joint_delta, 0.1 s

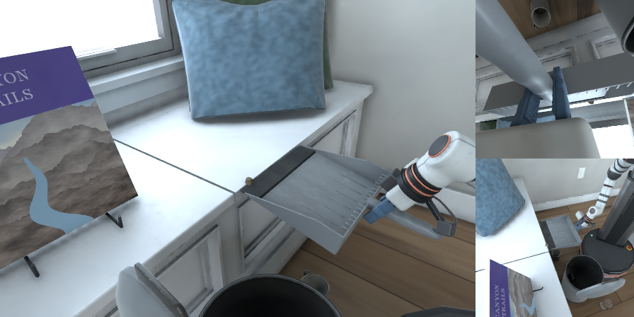R joints -47 9 78 -56 -24 107, 124 -324 476, 33 -39 -86, 76 65 0, 24. Torso joints 645. Camera 471 133 925, -13 -86 -50, -98 17 -5

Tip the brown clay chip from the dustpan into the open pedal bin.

R502500494482500518476
